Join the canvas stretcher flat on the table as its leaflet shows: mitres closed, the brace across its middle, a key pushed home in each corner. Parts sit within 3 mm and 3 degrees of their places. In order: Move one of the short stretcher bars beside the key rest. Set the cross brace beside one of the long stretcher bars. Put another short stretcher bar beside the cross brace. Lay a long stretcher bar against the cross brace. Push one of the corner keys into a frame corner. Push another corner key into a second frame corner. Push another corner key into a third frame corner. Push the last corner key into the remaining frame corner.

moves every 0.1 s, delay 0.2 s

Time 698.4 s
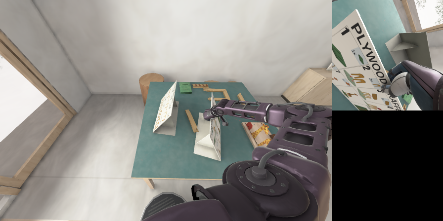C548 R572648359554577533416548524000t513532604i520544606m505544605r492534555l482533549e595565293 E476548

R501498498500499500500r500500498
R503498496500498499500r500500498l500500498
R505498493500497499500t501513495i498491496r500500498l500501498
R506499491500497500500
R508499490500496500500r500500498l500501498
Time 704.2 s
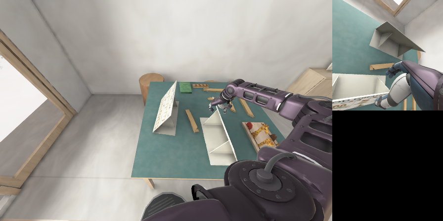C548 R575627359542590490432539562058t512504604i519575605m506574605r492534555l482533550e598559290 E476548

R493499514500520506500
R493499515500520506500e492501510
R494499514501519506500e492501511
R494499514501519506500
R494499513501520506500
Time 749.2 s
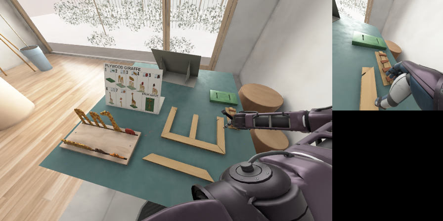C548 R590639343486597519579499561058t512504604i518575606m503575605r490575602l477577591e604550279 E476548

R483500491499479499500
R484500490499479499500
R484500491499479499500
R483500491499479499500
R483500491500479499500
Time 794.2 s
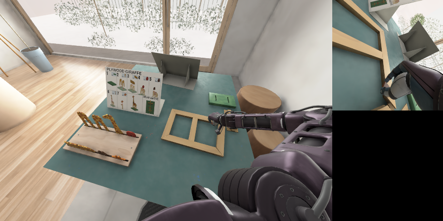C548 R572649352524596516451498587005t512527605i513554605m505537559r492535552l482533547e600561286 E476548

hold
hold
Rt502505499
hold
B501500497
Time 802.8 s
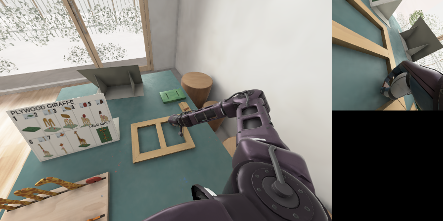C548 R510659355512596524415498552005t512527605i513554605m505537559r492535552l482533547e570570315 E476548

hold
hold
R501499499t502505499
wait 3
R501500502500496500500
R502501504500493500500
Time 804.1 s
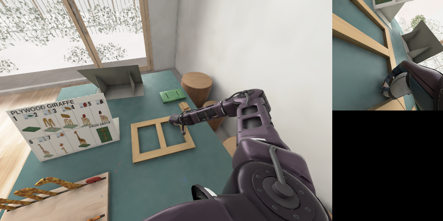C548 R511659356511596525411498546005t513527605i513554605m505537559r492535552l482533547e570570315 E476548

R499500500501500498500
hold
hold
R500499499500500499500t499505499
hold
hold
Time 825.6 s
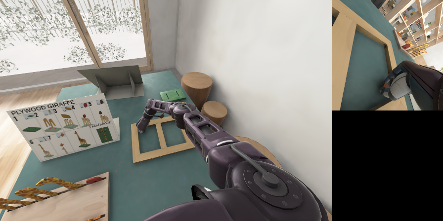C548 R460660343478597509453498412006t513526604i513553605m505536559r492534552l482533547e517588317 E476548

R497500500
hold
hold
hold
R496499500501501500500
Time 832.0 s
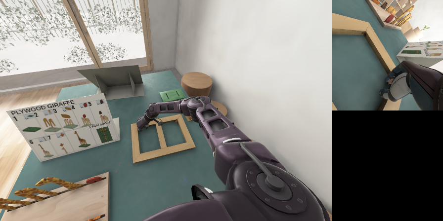C548 R461659346495598517411504455011t512523605i513556606m506536562r492534556l482533550e532583321 E476548

hold
R499499500
R498498501
R498498501
hold
R503497497
R508494494
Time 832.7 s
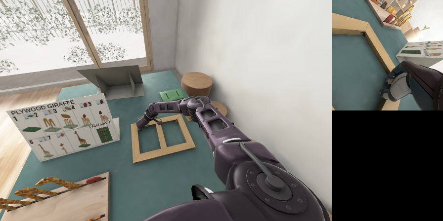C548 R460659347495598517411504455011t512523605i513556606m506536562r492534556l482533550e531583321 E476548

R510487493
R509480494
R507476495
R506478495e511482505
R504486496
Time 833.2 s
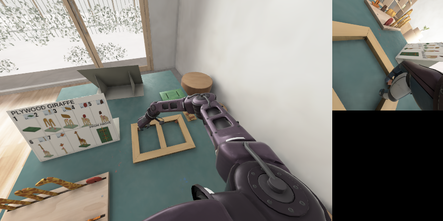C548 R464654345495598518411504455011t512523605i513556606m506536562r492534556l482533550e537579322 E476548

hold
hold
hold
hold
hold
R514498506500508500500t500498500i500502500
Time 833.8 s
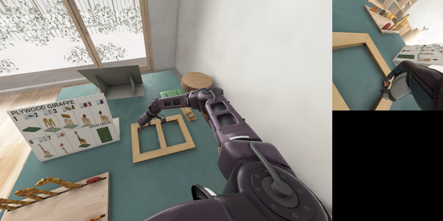C548 R465649344495598517411503455011t512523605i513556606m506536562r492534556l482533550e540574324 E476548

R528498513501515500500
R537497518501519501500
R538498518501520501500e530489496
R537499518501520501500e528488495
R537500518501520501500e525488495
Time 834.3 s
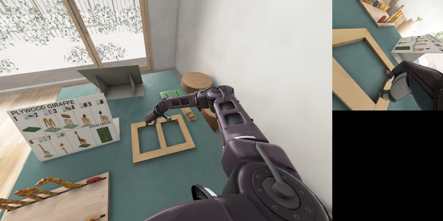C548 R476648349498598519404503473013t512521605i513558606m506536562r492534556l482533550e548572323 E476548

R537499518501520501500
R538499519501520500500
R537499518501519500500
R537499518502519500500
R537500518502520500500e519496492
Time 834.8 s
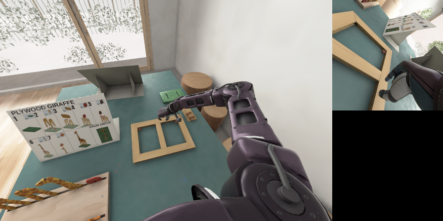C548 R495648359503598520400502507013t512521605i513558606m506536562r492534556l482533550e560566321 E476548

R537499519502520500500e520500490
R537500519501520500500e518504490
R537499519502520500500
R537500518502520499500
R537499519502520499500
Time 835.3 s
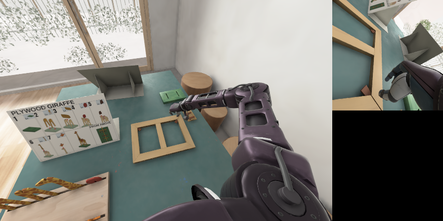C548 R514648369510598520408501540013t512521605i513558606m506536562r492534556l482533550e569564317 E476548

R538499519501520500500
R537499519501520500500
R536502519502520499500
R536505519502520499500
R532509517502518499500
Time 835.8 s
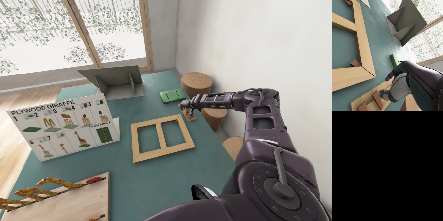C548 R532648379517597518427500568013t512521605i513558606m506536562r492534556l482533550e575567313 E476548

R527511514501516499500
R516508508501510499500
hold
hold
hold
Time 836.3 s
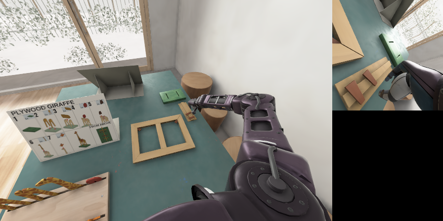C548 R546652386522597514446500584014t512521605i513558606m506536562r492534556l482533550e575571312 E476548

hold
hold
hold
R498500499
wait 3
R492500493
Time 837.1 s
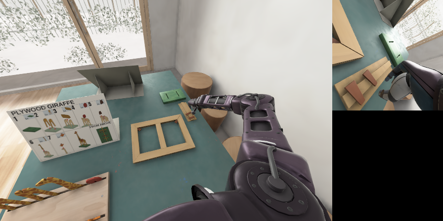C548 R545653386522596515446499584014t512521605i513558606m506536562r492534556l482533550e575572312 E476548

R483502488
R478503486
R479504486
R482505488500500501500
R486507490
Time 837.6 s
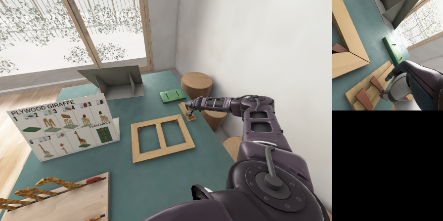C548 R539654382522596515446499584014t512521605i513558606m506536562r492534556l482533550e575573311 E476548

R491509494
R497510497
R499507499
hold
hold
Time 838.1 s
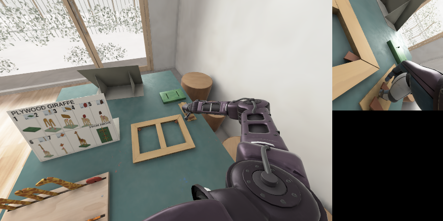C548 R535658379521597515446499584013t512521605i513558606m506536562r492534556l482533550e574576311 E476548

R500500499
Re499497502
hold
hold
hold
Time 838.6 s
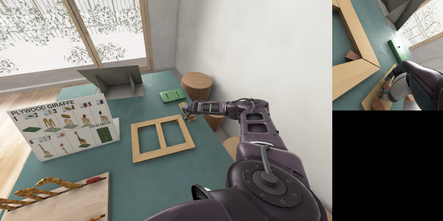C548 R535658379521597515446499584014t512521605i513558606m506536562r492534556l482533550e573577311 E476548

Rt500506500i500493500
hold
Rt500506500i500493500
Ri500494500
Rt501504499i501494498m500500499r500500499l500500499
Rm500500498r500500498l500500498
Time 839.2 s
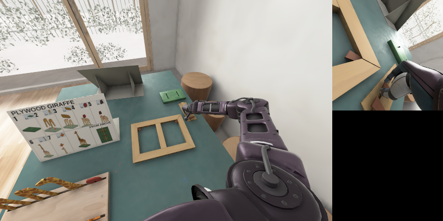C548 R535658379521597515446499584007t512525605i513553606m506536562r492534556l482533550e573576311 E476548

R499494499
R499485499t500505499i501497499m500500498r500500498l501500498
R500477499
R500474499
R499479499
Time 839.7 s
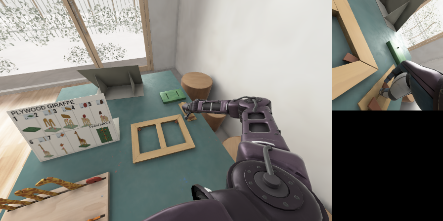C548 R535655379521597515446499584007t513524605i513551606m506537560r492534553l482533548e574575311 E476548

R499488499
Ri500496499m500500499r499500499
hold
hold
R496499493499493499500
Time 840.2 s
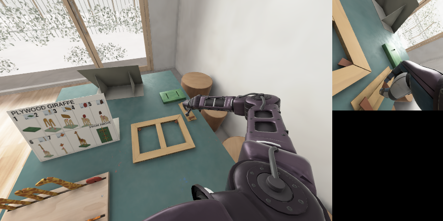C548 R535648379521597515446499584007t513525605i513552606m506537559r492534553l483533547e577571311 E476548

R492498488498485498500
R490498485498480498500
R489499484498480498500
R489499484497480497500
R489499484497480496500
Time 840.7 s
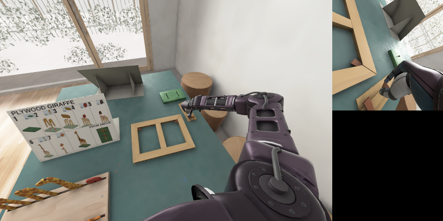C548 R532648375520596517431502572007t513525605i513552606m506537559r491534552l482533547e578569310 E476548

R489499484497480496500e497488504
R489499483498480497500e497489504
R489499484499480498500
R489500484499480499500
R491499486500483499500
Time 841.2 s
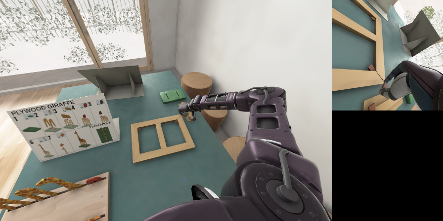C548 R527648367520596520411509545007t513525605i513552606m506537559r491534552l482533547e577564312 E476548

R493499489500486500500
R495499491500489500500
R494500491500489500500
R493500488500485500500
R491500485500482501500
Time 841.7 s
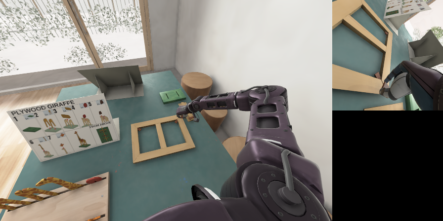C548 R523648362515596524403510521007t513525605i513552606m506537559r491534552l482533547e577563312 E476548

R490499484500479502500
R489499484500478502500
R490499484500478502500
R490499484500478502500
R490499484500478502500
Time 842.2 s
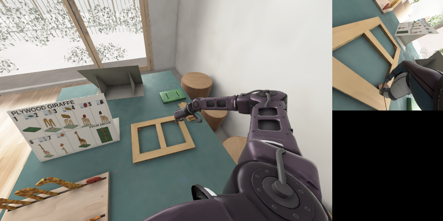C548 R519648356504596527401508489007t513525605i513552606m506537559r491534552l482533547e579567310 E476548

R490500485499479501500
R490500485499479501500
R489500485499479501500e492504505
R490500485499479501500e492503505
R490499485499479501500e491502506
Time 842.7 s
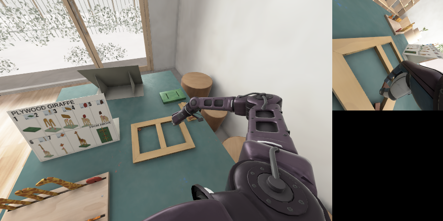C548 R514648348492596525411505454007t513525605i513552606m506537559r491534552l482533547e577570310 E476548

R490499485499479501500e490503506
R490499485499479501500e490502506
R489500485499478501500
R489500486499479501500
R489500486500479501500
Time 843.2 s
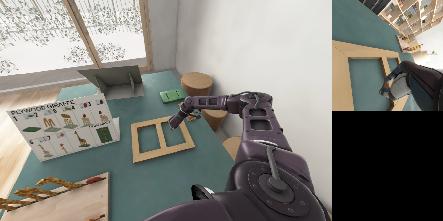C548 R509647341482596519434502425007t513525605i513552606m506537559r491534552l482533547e573571313 E476548

R490501486500479500500
R491503485500479500500
R490504486499479500500
R490506486500479500500
R490507487500479499500e480503507
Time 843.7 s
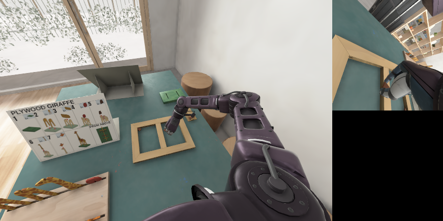C548 R504648334475596511465501406007t513525605i513552606m506537559r491534552l482533547e566573316 E476548

R491509488500479499500e479503507
R492509489500480500500
R494512491500485500500
R496513494500491500500
R498510497
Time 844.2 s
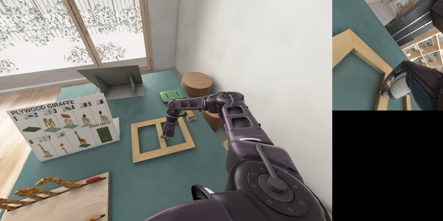C548 R500652328473596501499501400007t513525605i513552606m506537559r491534552l482533547e557576320 E476548

R499504499501499500500
R500500499
hold
hold
R499501499500499499500
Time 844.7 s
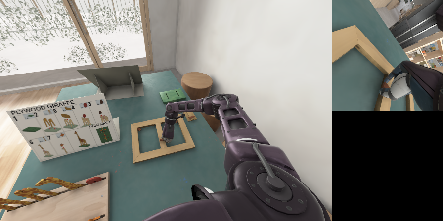C548 R499656327473596500505502400007t513525605i513552606m506537559r491534552l482533547e554578320 E476548

R499503499500497498500
hold
R499501499
hold
hold
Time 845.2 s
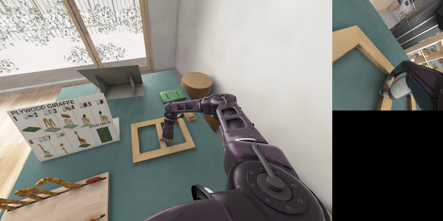C548 R499657327475597500507502400007t513525605i513552606m506537559r491534552l482533547e552579320 E476548

Rt500502499i500498499
Rt499500500i500499500
Rt500498500i500502500
Rt500496500i500504500
Rt501495500i500507500m500500501r500500501l500500501
Rt501497500i500505500m500500502r500500502
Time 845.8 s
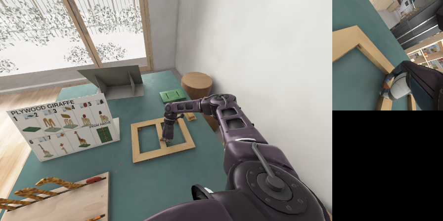C548 R499657327475597500507501400009t512523605i513553606m506537559r491534552l482533547e552579320 E476548

Rt500499500
Rm500500502r500500502l500500501
R499495499500502500500t500501500i500499500l500500501
R499486499500506499500l500500501
R499483498500511498500m500500501
R499488498500515497500
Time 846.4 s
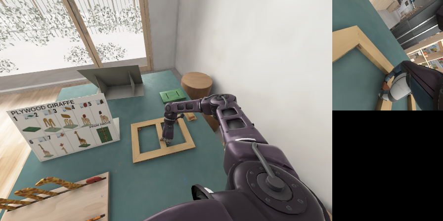C548 R499656327475597500506501400015t513520605i513558606m506536561r491534555l482533549e552579320 E476548

R500495498499518497500
R499498499499520497500e512495497
R499498499499521497500
R499498499499521497500
R500497499499520497500
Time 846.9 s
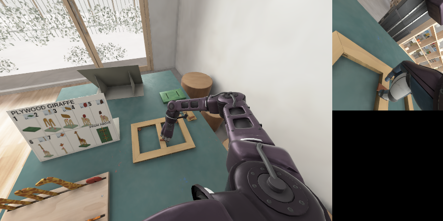C548 R499652327480598505481501402013t513521605i513557606m506536562r491534555l482533549e558575319 E476548

R500497499499520497500
R499497499498520497500
R499498499498520497500
R499498499498520498500e509494497
R499498499498520498500
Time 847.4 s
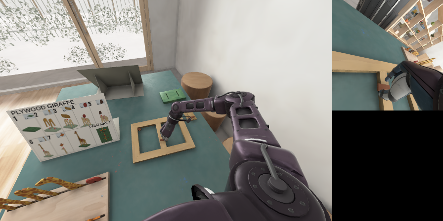C548 R499651327488599509448501414013t513521605i513557606m506536562r491534555l482533549e564574317 E476548

R500498499498520498500
R500499499498520498500
R500498499497520498500
R499498499497520498500
R500498500497520499500
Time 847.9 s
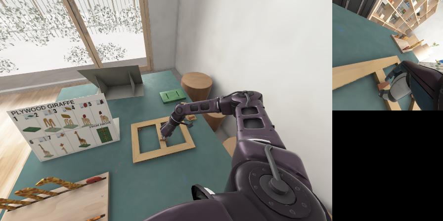C548 R499650327495600508422501437013t513521605i513557606m506536562r491534555l482533549e568572316 E476548

R500499500497520499500
R500498499497520499500e506493498
R500499500497520499500
R500499500497520499500
R500499499497520500500
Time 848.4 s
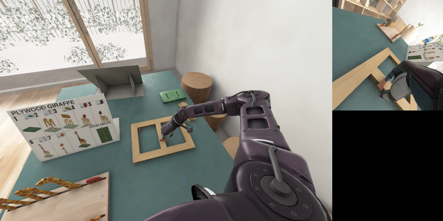C548 R500650327499600503405500467013t513521605i513557606m506536562r491534555l482533549e572569314 E476548

R500498500497520500500
R501499499497520500500
R501499499497520500500
R500499499497520501500
R500500500496520501500
